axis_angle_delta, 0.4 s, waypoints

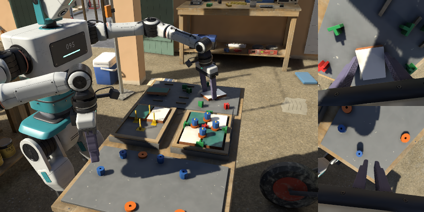R 477 -321 126, 0 0 -100, 60 -80 0, 18. L 624 402 30, 11 14 -98, -77 64 0, 74. Camera 969 -827 659, -40 78 -48, 90 44 -4

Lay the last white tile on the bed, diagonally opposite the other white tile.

right position: 0.0 0.0 0.0
left position: -0.6 -1.1 2.8; rotation: 0.00 0.02 -1.00 3.7; gripper: 6.4
